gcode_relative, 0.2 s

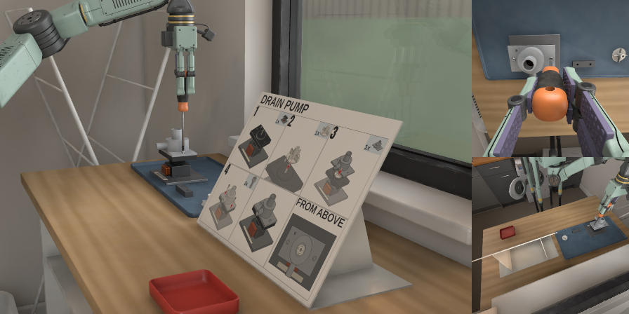R 758 -3 248, 1 0 -100, -24 -97 0, 31. Base. Camera -21 -1272 403, 58 78 -22, 80 -60 0

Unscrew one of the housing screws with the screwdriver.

G91 G1 X-0.4 Y0.3 Z0.0 A-0.3 B-0.3 C25.2 S0.3
